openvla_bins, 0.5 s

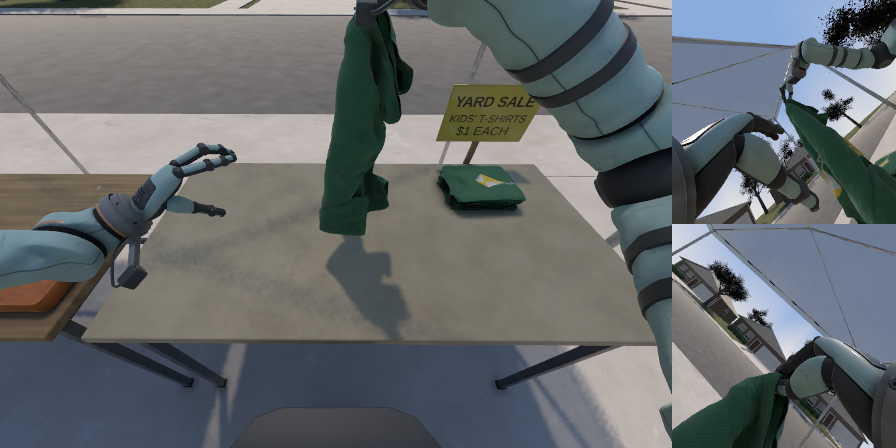R 48 -306 339, -19 -9 98, -16 -98 -12, 0, tips 12 31 105, 18 41 105, 3 41 105. L -177 -60 388, 70 -11 71, -35 81 46, 81, tips 13 10 103, 18 -89 104, 3 -90 105. Base. Head 0 41. Camera 586, 0 -67 -74

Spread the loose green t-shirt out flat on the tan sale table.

128 128 128 128 128 128 0 128 128 128 128 128 128 128 128 128 131 127 127 128 131 122 255 128 123 129 128 133 129 128 133 128 128 128 128 128 128
